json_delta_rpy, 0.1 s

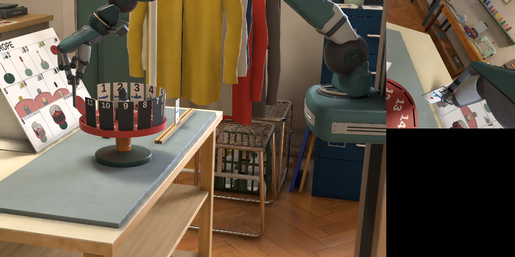R 748 144 199, 8 -6 -99, 95 29 6, 0, tips 16 39 125, 17 52 126, 6 44 68. Camera 363 1689 541, 5 -96 -28, -100 -6 2

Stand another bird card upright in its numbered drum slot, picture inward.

{"arm": {"position": {"x": -4.5, "y": 18.9, "z": -1.0}, "rotation": {"roll": 0.6, "pitch": -0.2, "yaw": 1.3}}}
